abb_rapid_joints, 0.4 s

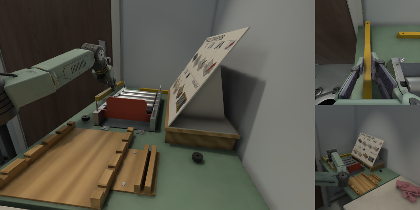R joints 35 81 -79 122 -87 60 -6, 596 341 49, -2 71 -71, 100 2 -1, 17. Torso joints 572. Base. Camera 932 -431 268, -10 93 -36, 99 13 7
MoveAbsJ [35.2,80.8,-78.7,121.7,-86.9,59.7,-6.2], vmax, fine, tool0;
g_MoveTo 17.3;
Set_torso [571.8];
Set_base [0.0,0.0,0.0];

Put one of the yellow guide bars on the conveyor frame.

MoveAbsJ [35.0,84.7,-71.1,115.5,-77.8,65.2,-11.1], vmax, fine, tool0;
g_MoveTo 8.0;
Set_base [0.1,-0.2,0.0];
